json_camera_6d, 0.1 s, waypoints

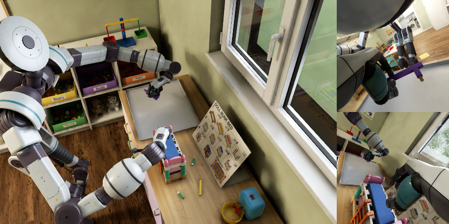R -23 156 1636, 16 36 92, 26 -91 31, 40, tips 22 28 153, 33 88 154, 9 88 154. L -108 -98 2143, -27 84 46, 67 -18 72, 2, tips 24 -41 132, 27 -70 135, 9 -56 79. Base. Camera 1564, -5 -70 -71
{"right": {"position": [-0.023, 0.156, 1.636], "rotation": [-0.952, -0.185, 0.243, 0.258, -0.914, 0.314], "gripper": 0.040, "thumb": [0.022, 0.028, 0.153], "index": [0.033, 0.088, 0.154], "middle": [0.009, 0.088, 0.154]}, "left": {"position": [-0.108, -0.098, 2.143], "rotation": [-0.691, -0.505, 0.517, 0.671, -0.182, 0.719], "gripper": 0.002, "thumb": [0.024, -0.041, 0.132], "index": [0.027, -0.070, 0.135], "middle": [0.009, -0.056, 0.079]}, "base": [0.000, 0.000, 0.000]}

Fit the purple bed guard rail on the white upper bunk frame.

{"right": {"position": [-0.031, 0.133, 1.662], "rotation": [-0.948, -0.198, 0.250, 0.273, -0.908, 0.317], "gripper": 0.040, "thumb": [0.022, 0.028, 0.153], "index": [0.033, 0.088, 0.154], "middle": [0.009, 0.088, 0.154]}, "left": {"position": [-0.098, -0.088, 2.110], "rotation": [-0.766, -0.442, 0.466, 0.578, -0.158, 0.801], "gripper": 0.000, "thumb": [0.025, -0.046, 0.130], "index": [0.028, -0.063, 0.132], "middle": [0.009, -0.056, 0.078]}, "base": [0.000, -0.001, 0.000]}
